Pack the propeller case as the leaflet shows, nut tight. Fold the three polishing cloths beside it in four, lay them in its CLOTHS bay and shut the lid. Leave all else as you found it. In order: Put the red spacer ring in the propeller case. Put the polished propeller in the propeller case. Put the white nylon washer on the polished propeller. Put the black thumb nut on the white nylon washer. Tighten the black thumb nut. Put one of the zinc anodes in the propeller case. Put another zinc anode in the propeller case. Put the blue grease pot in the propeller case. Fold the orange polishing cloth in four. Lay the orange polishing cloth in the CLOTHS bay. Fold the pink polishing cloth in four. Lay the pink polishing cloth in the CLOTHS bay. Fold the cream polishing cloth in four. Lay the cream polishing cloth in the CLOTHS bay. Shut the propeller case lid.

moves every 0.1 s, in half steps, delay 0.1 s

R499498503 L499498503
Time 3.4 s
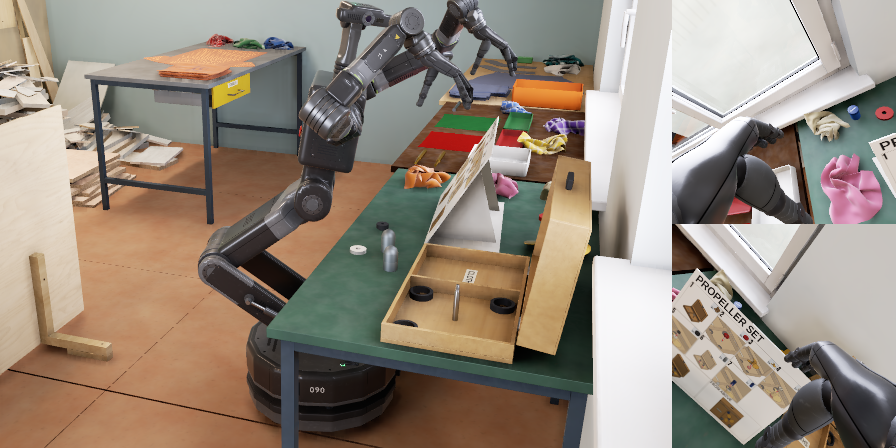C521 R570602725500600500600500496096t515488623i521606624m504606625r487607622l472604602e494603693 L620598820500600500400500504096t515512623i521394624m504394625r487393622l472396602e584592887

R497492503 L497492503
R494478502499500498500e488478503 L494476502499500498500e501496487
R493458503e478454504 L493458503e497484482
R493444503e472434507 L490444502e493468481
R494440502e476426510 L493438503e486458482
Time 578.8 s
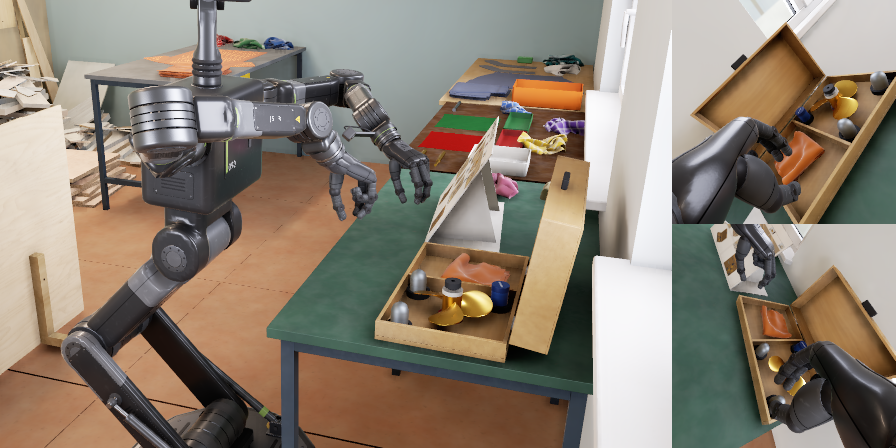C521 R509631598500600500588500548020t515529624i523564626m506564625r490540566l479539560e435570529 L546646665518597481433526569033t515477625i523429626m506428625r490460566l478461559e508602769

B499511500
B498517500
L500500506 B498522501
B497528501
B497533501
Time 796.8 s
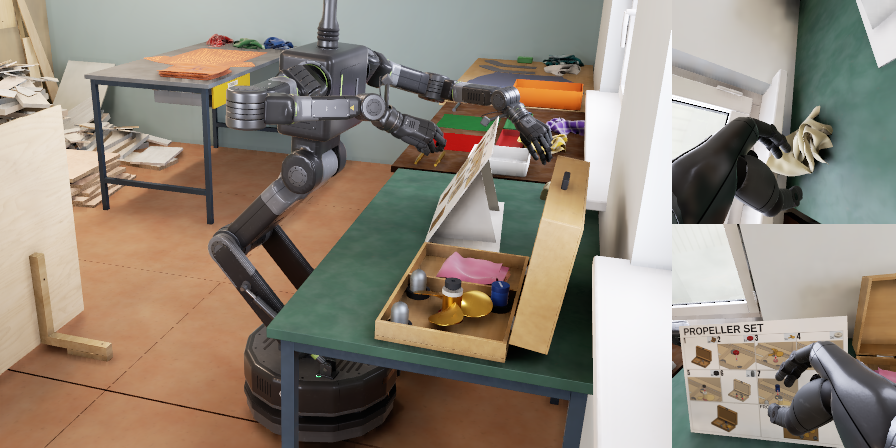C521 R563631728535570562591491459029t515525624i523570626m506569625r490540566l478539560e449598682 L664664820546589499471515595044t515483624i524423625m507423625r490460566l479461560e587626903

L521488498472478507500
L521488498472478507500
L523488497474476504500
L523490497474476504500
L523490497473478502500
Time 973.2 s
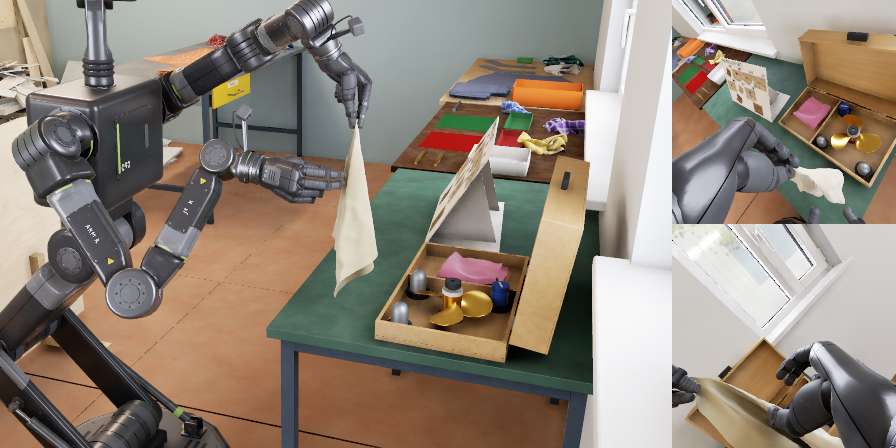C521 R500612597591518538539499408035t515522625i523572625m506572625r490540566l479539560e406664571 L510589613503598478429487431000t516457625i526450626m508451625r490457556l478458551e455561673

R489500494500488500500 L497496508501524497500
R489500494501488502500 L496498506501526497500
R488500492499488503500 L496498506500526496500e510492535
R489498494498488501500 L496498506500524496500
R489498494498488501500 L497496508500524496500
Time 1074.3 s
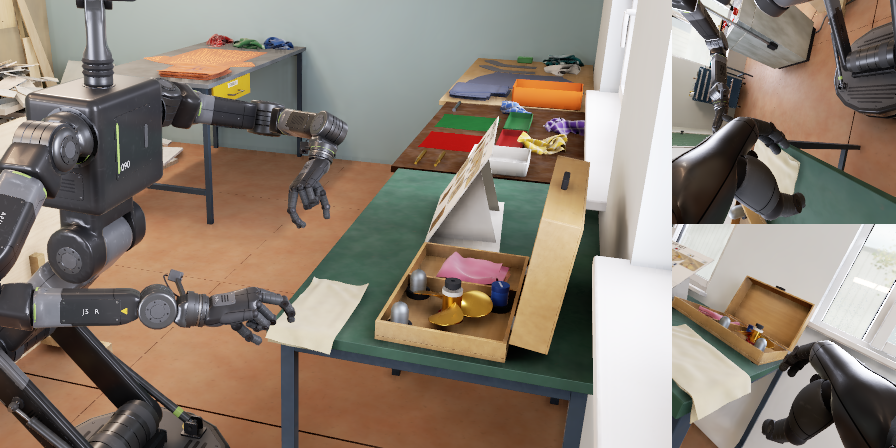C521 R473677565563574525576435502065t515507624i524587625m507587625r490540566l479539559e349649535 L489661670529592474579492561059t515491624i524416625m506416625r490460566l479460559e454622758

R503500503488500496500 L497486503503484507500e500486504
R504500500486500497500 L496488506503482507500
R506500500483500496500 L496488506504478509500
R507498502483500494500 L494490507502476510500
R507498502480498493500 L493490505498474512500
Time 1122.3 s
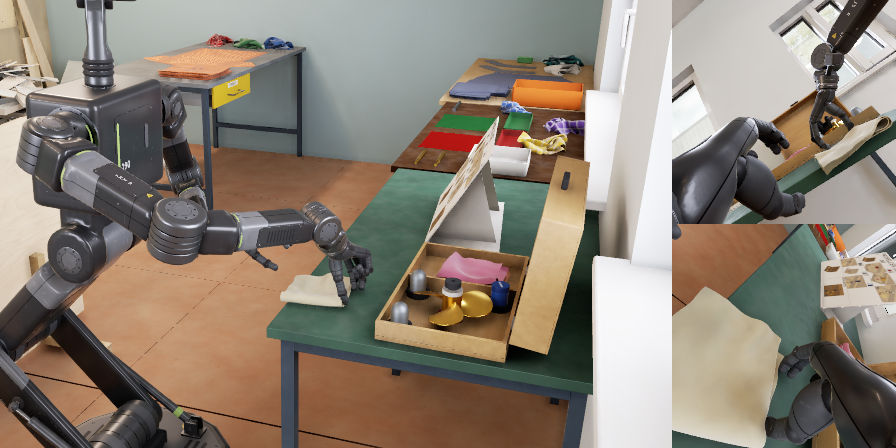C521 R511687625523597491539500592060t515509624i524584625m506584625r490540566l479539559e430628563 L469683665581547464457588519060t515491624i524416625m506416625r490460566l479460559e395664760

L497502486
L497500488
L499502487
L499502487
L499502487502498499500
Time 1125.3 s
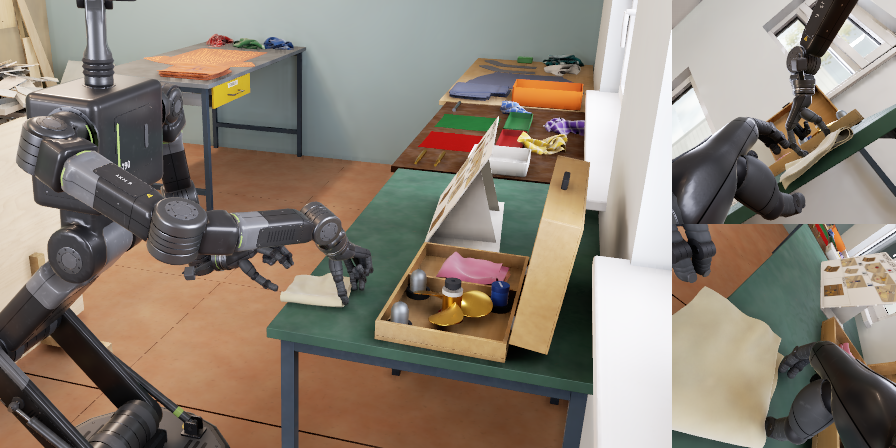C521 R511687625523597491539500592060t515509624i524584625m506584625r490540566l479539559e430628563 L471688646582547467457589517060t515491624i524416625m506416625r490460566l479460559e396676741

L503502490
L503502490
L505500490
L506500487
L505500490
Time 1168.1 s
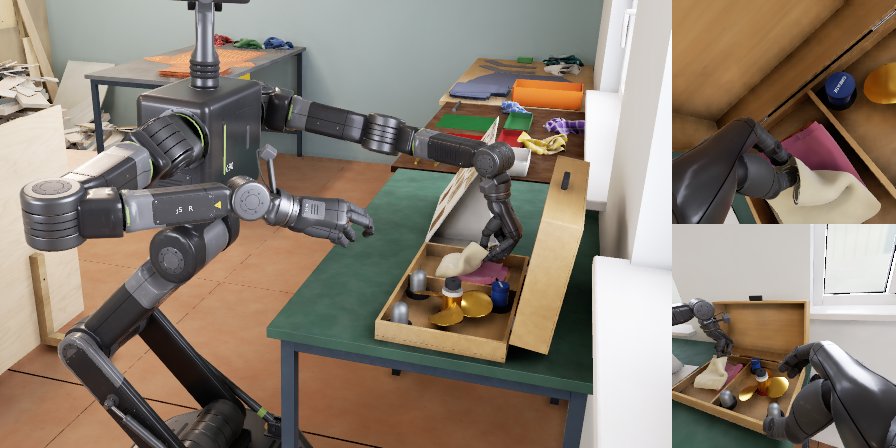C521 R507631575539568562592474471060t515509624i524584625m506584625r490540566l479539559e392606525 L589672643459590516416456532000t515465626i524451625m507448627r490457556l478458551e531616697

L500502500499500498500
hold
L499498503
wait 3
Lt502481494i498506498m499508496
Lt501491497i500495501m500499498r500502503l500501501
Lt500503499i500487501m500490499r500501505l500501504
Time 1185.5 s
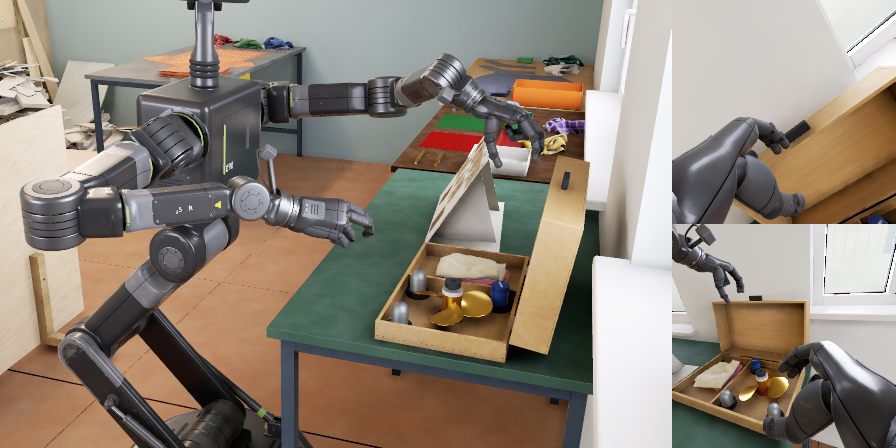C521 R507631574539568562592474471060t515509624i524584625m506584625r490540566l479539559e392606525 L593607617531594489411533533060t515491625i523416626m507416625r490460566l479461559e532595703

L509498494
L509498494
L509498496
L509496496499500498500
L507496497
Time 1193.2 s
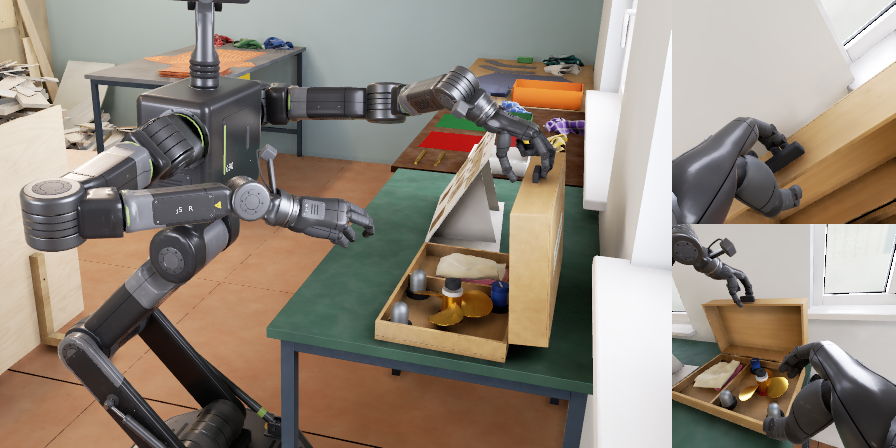C521 R507631574539568562592474471060t515509624i524584625m506584625r490540566l479539559e392606525 L598613611528595490410530531044t515482624i523423625m506423625r490460566l479461559e531596694

L487494505502500506500t500493499i500503499m500503499r500499498l500500499
L488494507t500491499i500504499m500504498r500500497l501500497
L487494505500500504500t501491499i500505500m500505499
L488494507500500504500t500497500i500502500m500502500r500500497l501499497
L488496507t500497500i500502500m500502500r500500497l501499498
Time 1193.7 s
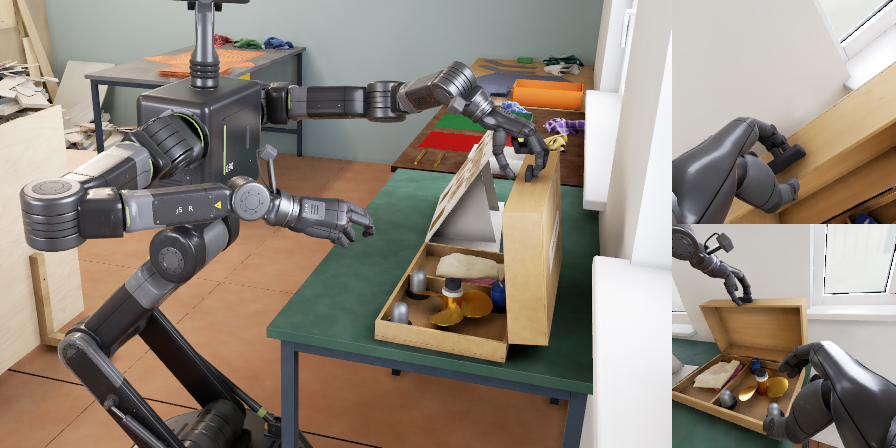C521 R507631574539568562592474471060t515509624i524584625m506584625r490540566l479539559e392606525 L595612612524597491409526532031t516473623i523426625m506426624r490460563l479461557e531596694

L488496507501500502500t500502500i500499500m500499500r500500497l501499498e500492506
L486496508501500502500t500499500i500501500m500501500r500500497l500500498
L486496508t500502500i500499500m500499500l500500498
L488498507t500498500i500502500m500502500r500499497l500500498
L488498507t500501500i499500500m500500499l500499498
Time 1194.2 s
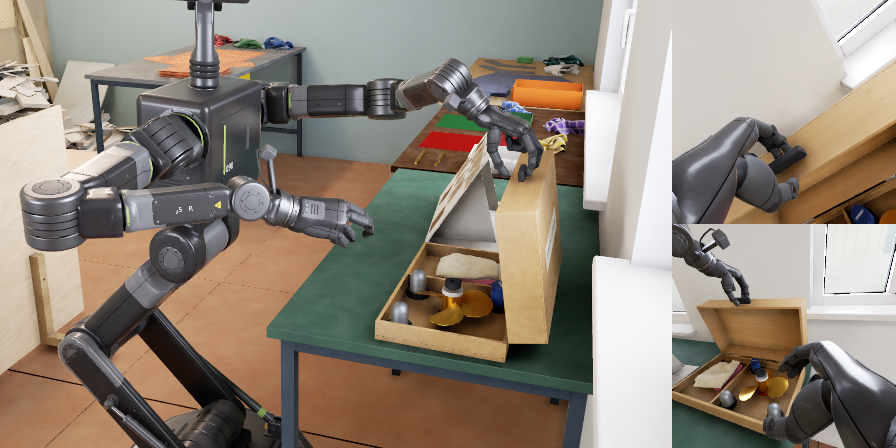C521 R507631574539568562592474471060t515509624i524584625m506584625r490540566l479539559e392606525 L592612613523597492408524532032t516473623i524426625m506426625r491460559l479460553e532595696

L488498507499500498500t500498500i500502500m500502500
L486500508499500496500t500502500i500499500m500499500r499499499
L486500508498500494500t500499500i500501500m500501500r499499499l500499499
L488500507498500494500t500502500i500499500m500499500
L491498506498500494500t500498500i500502500m500501500r500499499
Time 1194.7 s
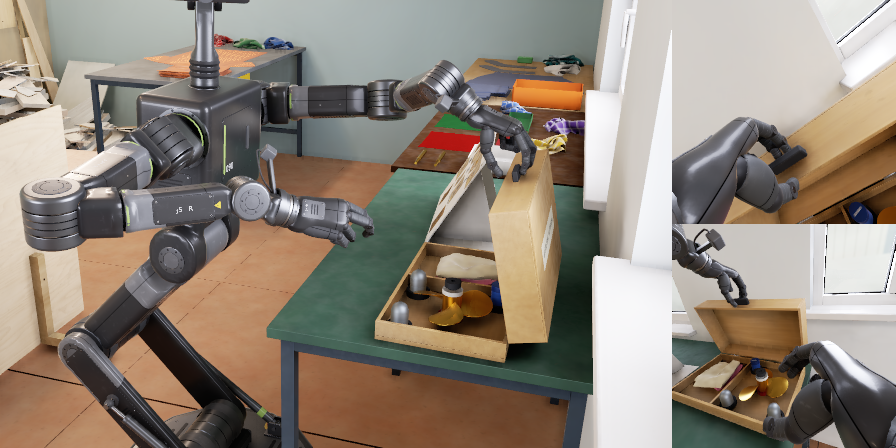C521 R507631575539568562592474471060t515509624i524584625m506584625r490540566l479539559e392606525 L589612614526596491409527531031t516473623i523426625m506426624r490458557l478459551e532596699

L493498503m500502500r500498499
L494498502t500494499i500506499m500506499
L497498503t500494499i500506499m500506499
Lt500494499
Lt500496499i500504500m500504500
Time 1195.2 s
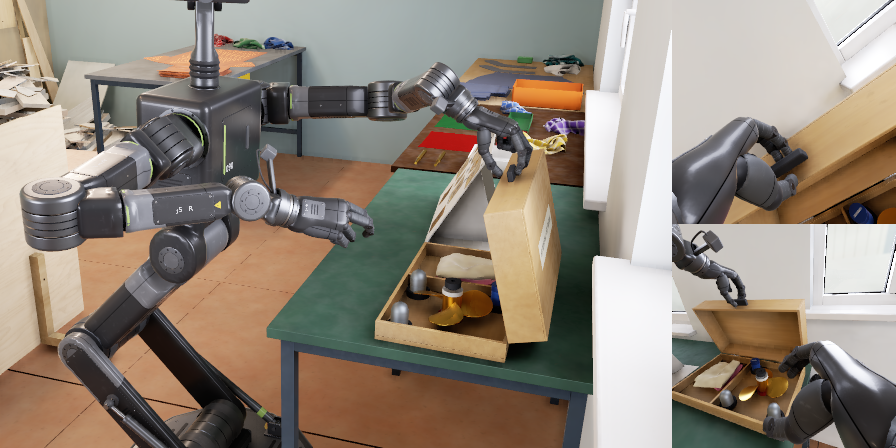C521 R507631574539568562592474471060t515509624i524584625m506584625r490540566l479539559e392606525 L588612614527596490409529531021t516468622i523432624m506431624r490457556l478458551e532597700

Lt500497500m500503500
Lt500497500i500503500m500503500
Lt500497500i500503500m500503500
Lt500497500i500503500m500503500
Lt500497500i500503500m500503500
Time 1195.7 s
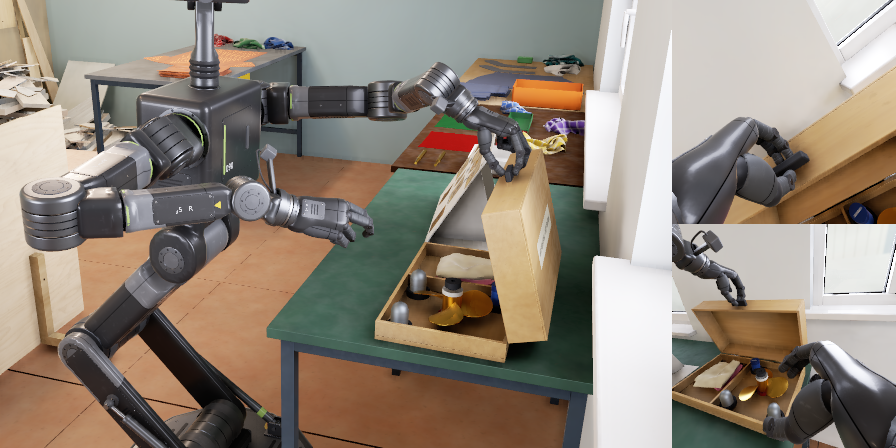C521 R507631574539568562592474471060t515509624i524584625m506584625r490540566l479539559e392606525 L588612614527596490409529531012t516463622i523436624m506436624r490457556l478458551e532597700

Lt500497499i500503499m500503499
L495498504499500498500t500496499i499504499m500504499
L492500507500500496500
L488500509500500494500
L487500510498500494500t500496499i500503500
L486500508498500494500t500495499
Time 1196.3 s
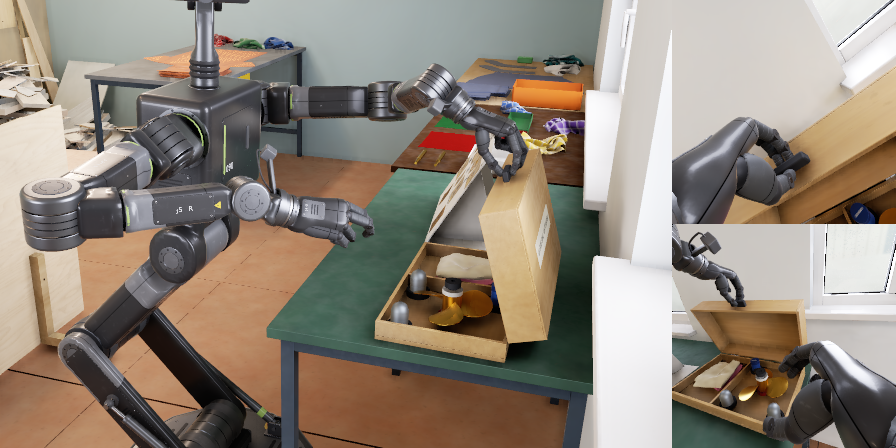C521 R507631574539568562592474471060t515509624i524584625m506584625r490540566l479539559e392606525 L587613615530595490410531531009t516462622i523438624m506438624r490457556l478458551e532597702

L486502508498500494500
L486502508498500494500t500496499m500503500
L486502508498500494500t500498499m500502500
L488502507498500494500t499500500i500501500m500501500r500501501l500500501
L488502507498500494500t499501500r500501502l500501502
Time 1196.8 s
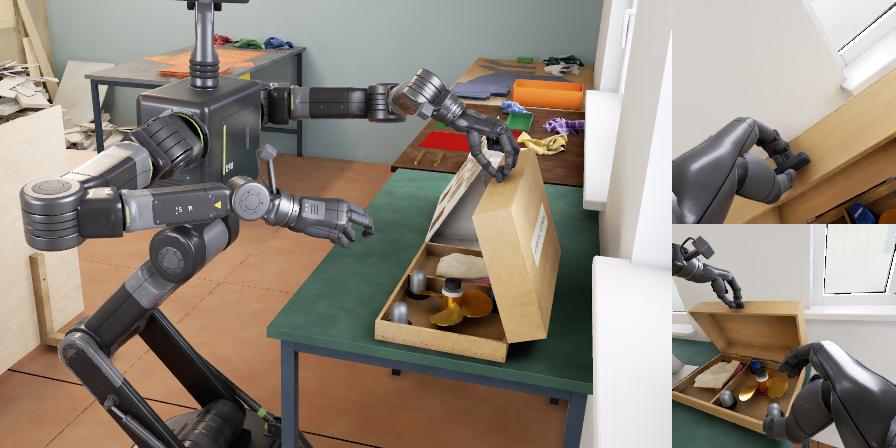C521 R507631575539568562592474471060t515509624i524584625m506584625r490540566l479539559e392606525 L584613616534593488412536531009t516462623i523438625m506438625r490457556l478458551e533599705

L488502507t499502501i500499500r500501503l501501503
L488502507499500496500m500500501r500501504l501501503
L488502507498500494500r500501504l501501503
L485504506498500494500t500503500r500501503l500501503
L487504505498500494500i500501500r500501502
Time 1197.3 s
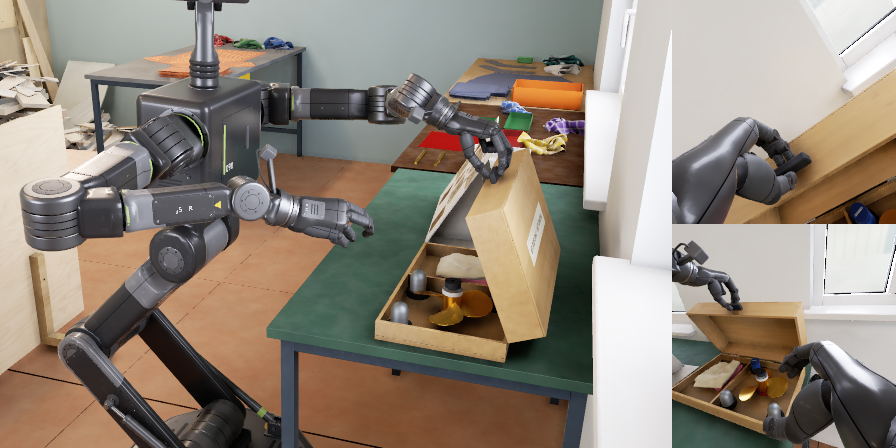C521 R507631575539568562592474471060t515509624i524584625m506584625r490540566l479539559e392606525 L581614617538591487414541530012t515465624i523438625m506438625r490458560l479460554e533601708

L488502507498500494500t500504501i500500501m500499500r500500502l500500502e500498511
L488502507498500494500r500500502l500500502
L488500507498500494500r500500502
L485504506499500496500r500500502l500500502
L488502507498500494500r500500502
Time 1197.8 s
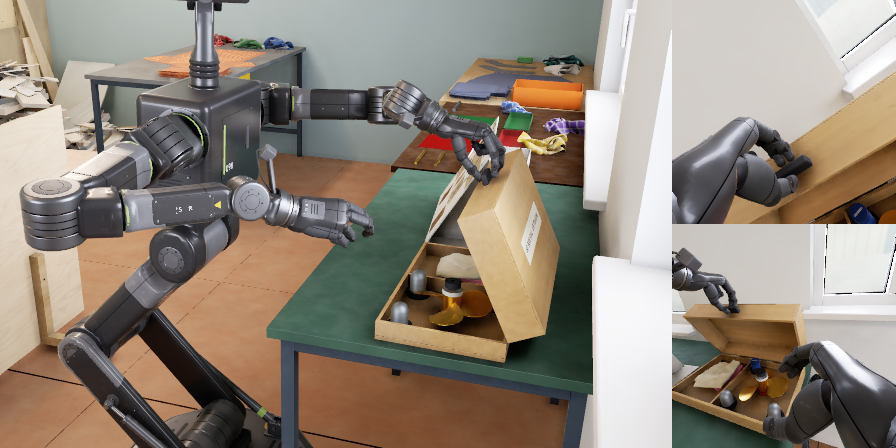C521 R507631575539568562592474471060t515509624i524584625m506584625r490540566l479539559e392606525 L578615618543589485416545529017t515469625i524437626m506437626r490459564l478460558e533601710

L488502507498500494500
L488504507497500493500r500501501l501501501
L488504507497500493500
L488504507498500494500
L488504507498500494500
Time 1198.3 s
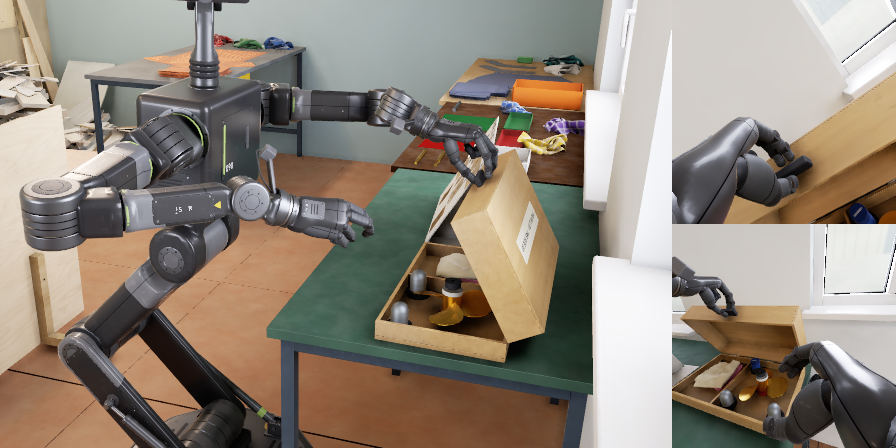C521 R507631575539568562592474471060t515509624i524584625m506584625r490540566l479539559e392606525 L576616619547587484418550528017t515470625i523437626m506437626r490460566l479461560e533603712

L487504505497500493500
L488504507499500492500
L490504506499500492500
L490504506497500493500
L487504505497500493500t500499499
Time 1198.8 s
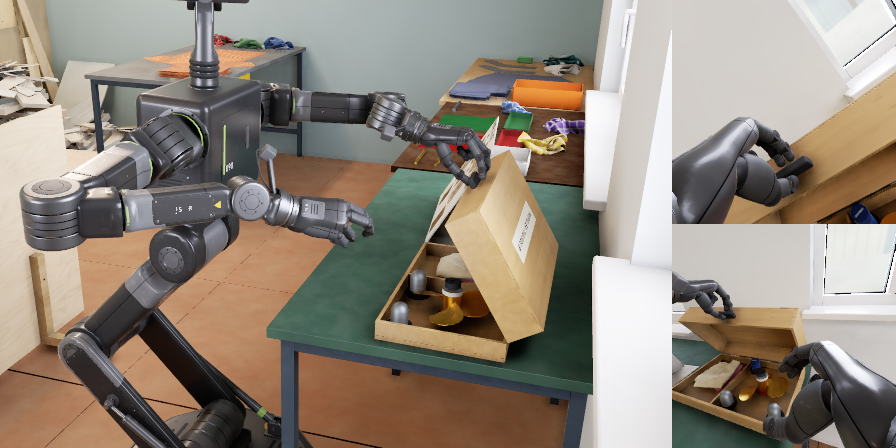C521 R506631575539568562592474471060t515509624i524584625m506584625r490540566l479539559e392606525 L573618620553583482422556527017t515470625i523437626m506437626r490460566l479461560e533605714

L488504507497500493500
L487504505498500494500
L491504506498500494500
L493502505
L497500503499500498500
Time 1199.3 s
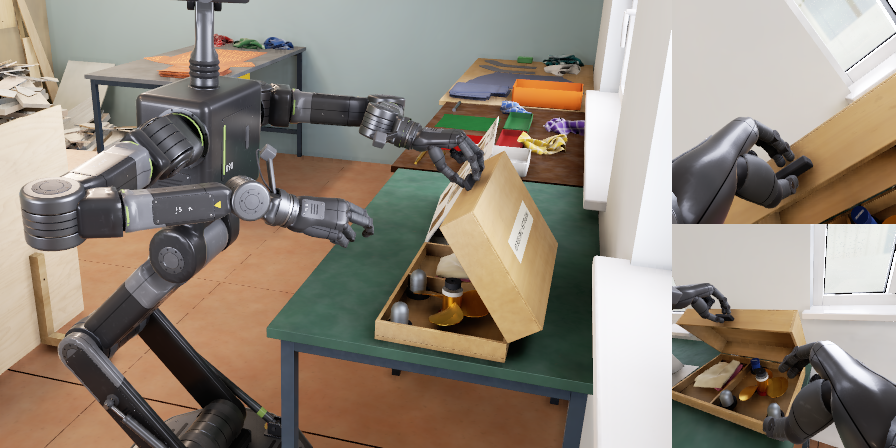C521 R506631575539568562592474471060t515509624i524584625m506584625r490540566l479539559e392606525 L570619621558579480425561526017t515470624i523437626m506437626r490460566l479461560e532608715

L499498503
hold
Lt500499500
Lt500500501i500499499
L497500503499500496500
L493504505496500495500t500501500i500498500m500499500
L490506506495500493500t500501499i500498500m500498499
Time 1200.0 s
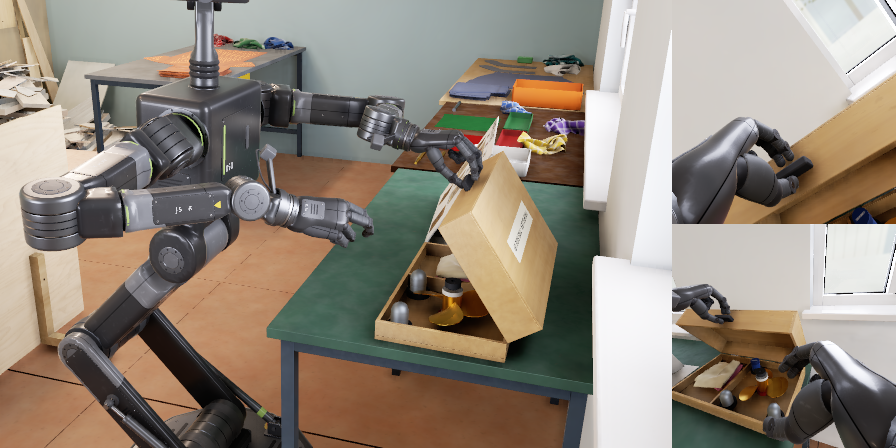C521 R506631575539568562592474471060t515509624i524584625m506584625r490540566l479539559e392606525 L569619621559578480427563526018t515470625i523437625m506437626r490460566l479461560e532608715

L490504506496500491500t500502499m500498500e500504504
L490504506496500491500e500502504
L490506506496500491500t500502500i500498500m500497500
L488504507497500493500i500498500m500498500
L488506507499500492500t500502500i500497500m500497500
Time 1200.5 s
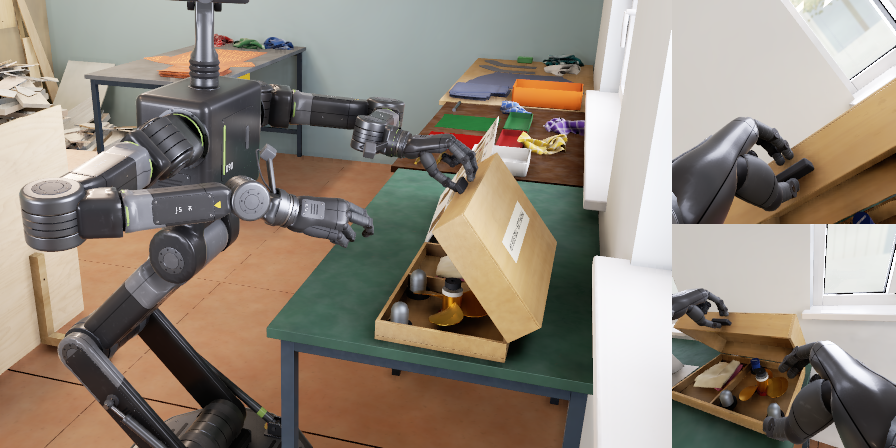C521 R506631575539568562592474471060t515509624i524584625m506584625r490540566l479539559e392606525 L567621622565573477431569523024t515474624i523434625m506434625r490460566l479461560e532610717

L487506505497500493500t500503500i500497500m500497500
L489506504497500493500
L490504506498500494500t501504499i500496500m500496500
L490506506498500494500
L490506506497500493500i500499500m500499500
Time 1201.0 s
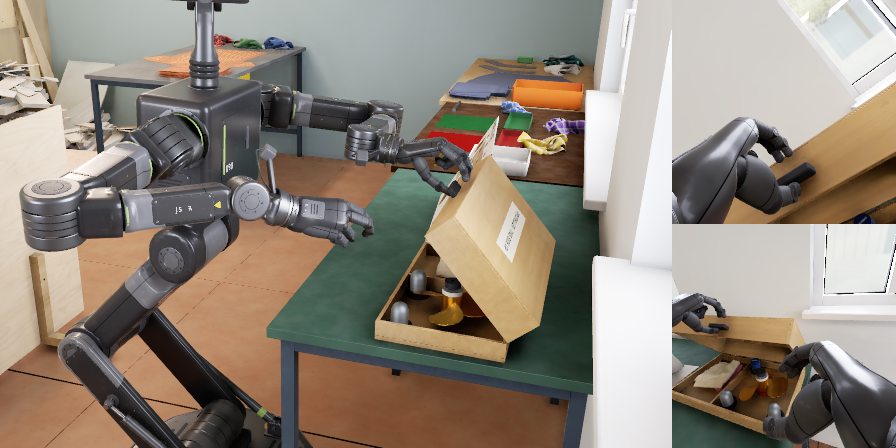C521 R506631575539568562592474471060t515509624i524584625m506584625r490540566l479539559e392606525 L564622623569568476435573522035t515480624i524430625m506429625r490460566l479461560e532613718

L489506504497500493500t501503500i500496500m500496500
L490504506497500493500m500497500
L490506506497500493500t500504500i500495500m500495500
L490506506497500493500t500503500i500496500m500496500
L490506506498500494500
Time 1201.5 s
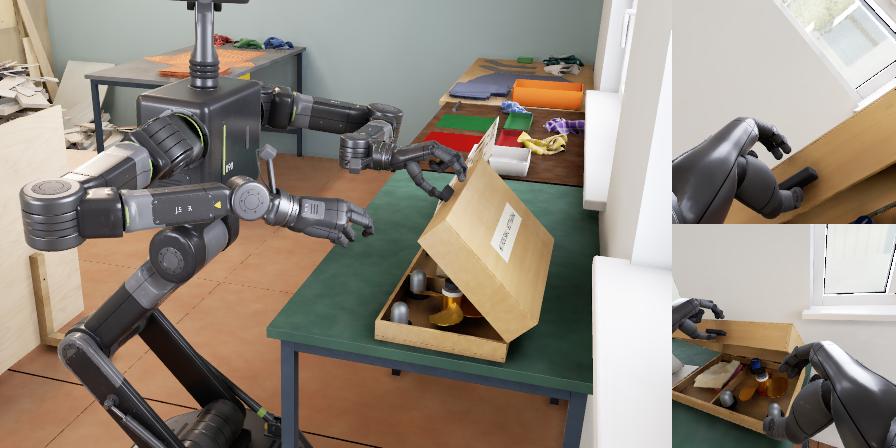C521 R506631575539568562592474471060t515509624i524584625m506584625r490540566l479539559e392606525 L562624623573564474440577521044t516485624i524425625m507425625r490460566l479461560e531615718

L490506506498500494500t500502500i500496500m500496500
L490506506498500494500
L490508506498500494500t500501500i500497500m500497500
L491506506498500494500t500502500i500496500m500497500e499502498
L491506506498500494500i500497500
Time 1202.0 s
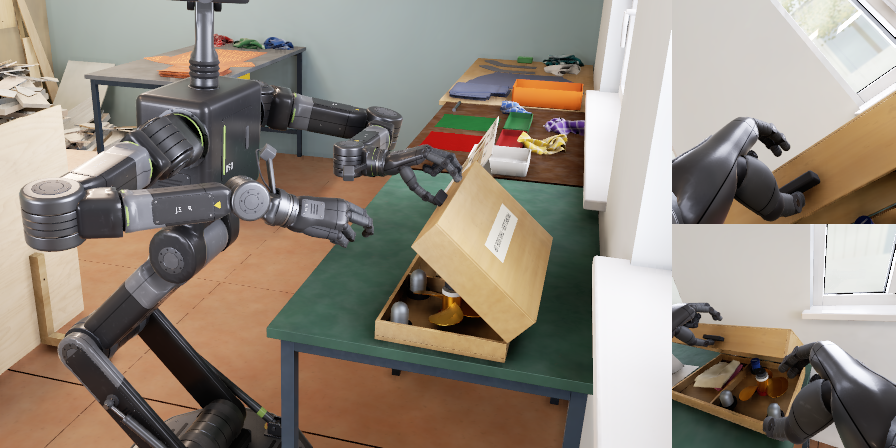C521 R506631575539568562592474471060t515509624i524584625m506584625r490540566l479539559e392606525 L559626624576559473444581519055t515490624i524420625m507419625r490460566l479461560e531618719

L491506506498500494500t500503500i500495500m500496500
L491508506t500502501i500497500
L491508506499500498500t500500501
L491508506499500498500t500500501i500498500m500497500
L491508506
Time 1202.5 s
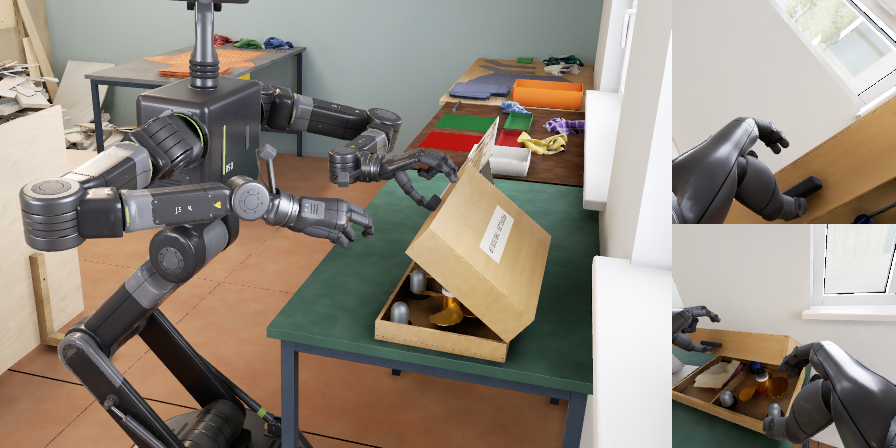C521 R506631575539568562592474471060t515509624i524584625m506584625r490540566l479539559e392606525 L557627625578556472447583518066t515496624i524415625m507415625r490460566l479461560e530619719

L493508505499498496500i500498500
L493508503t500497500
L493508503499500498500t500496500
L493506505
L493508505499500498500t500495499
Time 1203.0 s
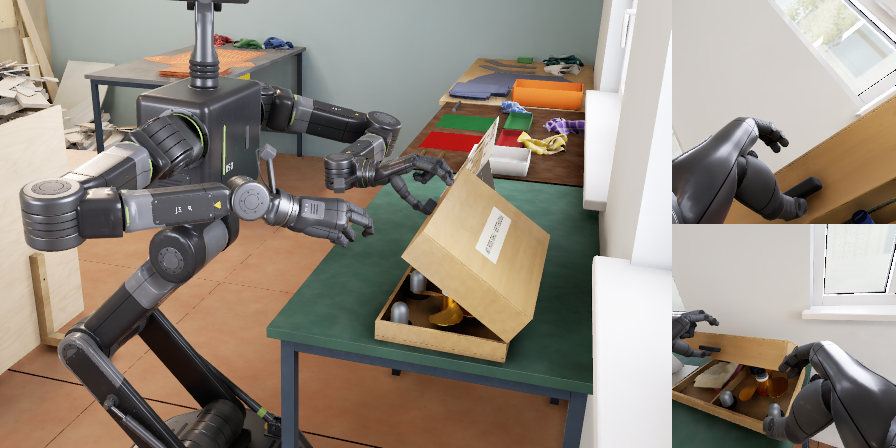C521 R506631575539568562592474471060t515509624i524584625m506584625r490540566l479539559e392606525 L555630626579554473448584517068t515496625i524413625m507413625r490460566l479461560e530622719

L491508506
L491508504499500498500
L491508506
L493508505499500498500t500497500
L493508505e499500498
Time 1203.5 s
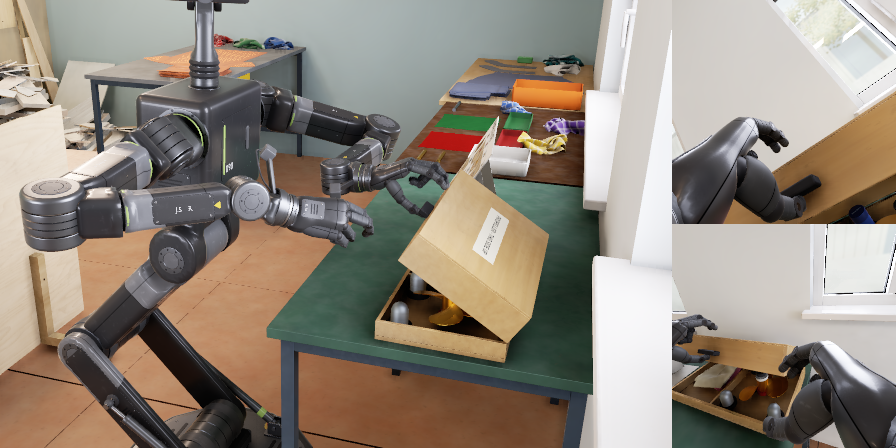C521 R506631575539568562592474471060t515509624i524584625m506584625r490540566l479539559e392606525 L553633627580553472450585517066t515494624i524413625m507413625r490460566l479461560e529624719

L493508505t500497501
L493508505499500498500
L495510504
L495510504
L495510504t500497500
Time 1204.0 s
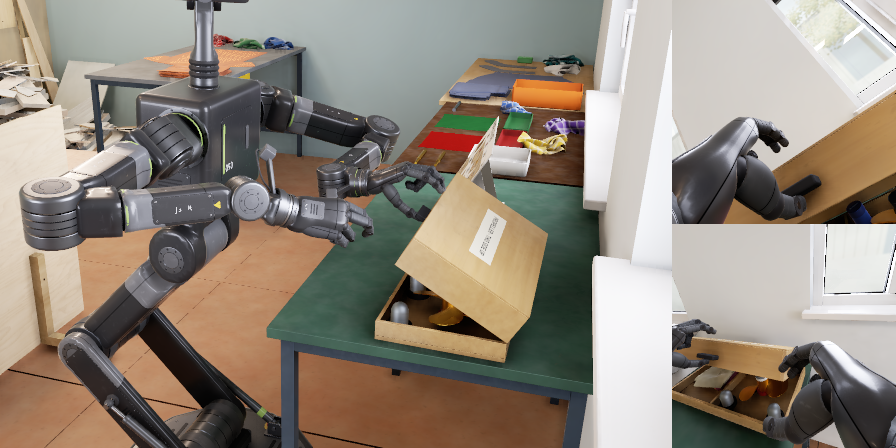C521 R506631575539568562592474471060t515509624i524584625m506584625r490540566l479539559e392606525 L551635627581552472451585517066t515494625i524413625m507413625r490460566l479461560e529625719

L493508503
L493508503
L495510504499500498500t500497500
L495510504
L495508504
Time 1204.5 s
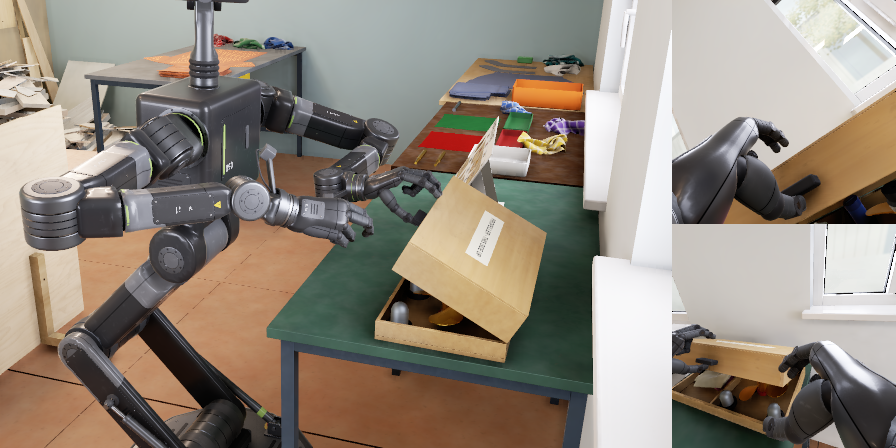C521 R506631575539568562592474471060t515509624i524584625m506584625r490540566l479539559e392606525 L549638628581551472451586517065t515493624i524413625m507413625r490460566l479461560e528627719

L495508504
L495510504
L495510504
L495510504
L495510504499500498500
